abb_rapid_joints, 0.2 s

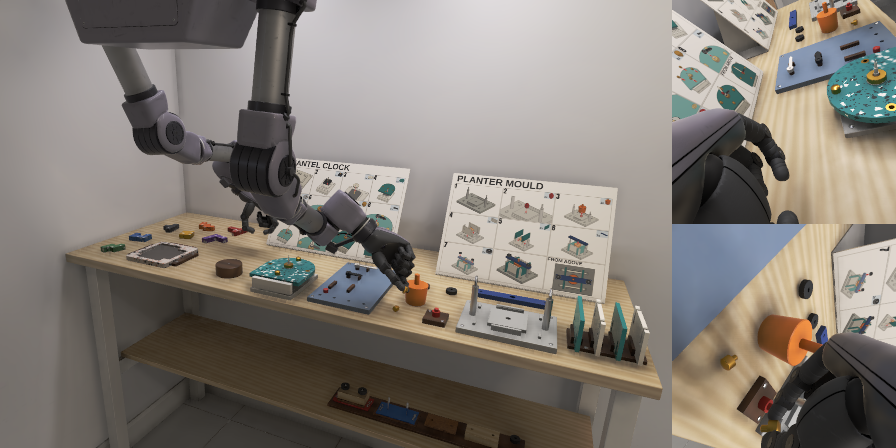R joints -14 -4 73 -61 -63 25, 270 -384 79, -46 -67 -58, 89 -34 -31, 2, tips 16 33 125, 21 56 125, 5 45 62, -12 43 56, -28 40 50. L joints 14 -6 66 30 -76 -69, 437 109 75, -19 -3 -98, -39 92 4, 14, tips 15 -26 108, 23 -66 109, 5 -44 74, -11 -40 66, -27 -38 59. Torso joints 790. Base. Camera -694 -642 511, 88 39 -28, 41 -91 2
T_ROB_R: MoveAbsJ [-13.6,-3.6,73.5,-60.8,-62.8,25.1], vmax, fine, tool0;
T_ROB_R: g_MoveTo 2.4;
T_ROB_R: Set_thumb [16.3,33.0,124.6];
T_ROB_R: Set_index [21.2,55.9,125.2];
T_ROB_R: Set_middle [5.0,44.9,62.4];
T_ROB_R: Set_ring [-11.8,43.3,55.6];
T_ROB_R: Set_little [-27.8,40.4,50.5];
T_ROB_L: MoveAbsJ [14.2,-6.5,65.6,30.1,-75.7,-68.6], vmax, fine, tool0;
T_ROB_L: g_MoveTo 13.8;
T_ROB_L: Set_thumb [15.2,-26.2,108.4];
T_ROB_L: Set_index [22.7,-66.5,109.5];
T_ROB_L: Set_middle [5.0,-43.5,74.1];
T_ROB_L: Set_ring [-11.3,-39.7,66.2];
T_ROB_L: Set_little [-27.1,-37.7,59.4];
Set_torso [790.1];
Set_base [0.0,0.0,0.0];

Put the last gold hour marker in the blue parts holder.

T_ROB_R: MoveAbsJ [-16.1,-3.6,71.1,-73.0,-56.6,36.7], vmax, fine, tool0;
T_ROB_R: g_MoveTo 0.0;
T_ROB_R: Set_thumb [18.0,41.9,122.1];
T_ROB_R: Set_index [20.3,47.9,122.6];
T_ROB_R: Set_middle [5.0,44.9,62.3];
T_ROB_R: Set_ring [-11.7,43.3,55.6];
T_ROB_R: Set_little [-27.8,40.4,50.4];
T_ROB_L: g_MoveTo 13.9;
T_ROB_L: Set_thumb [15.2,-26.0,108.4];
T_ROB_L: Set_index [22.2,-66.6,109.4];
T_ROB_L: Set_middle [5.0,-43.5,74.2];
T_ROB_L: Set_ring [-11.6,-40.2,65.5];
T_ROB_L: Set_little [-27.1,-37.7,59.5];
Set_base [-0.1,0.1,0.0];
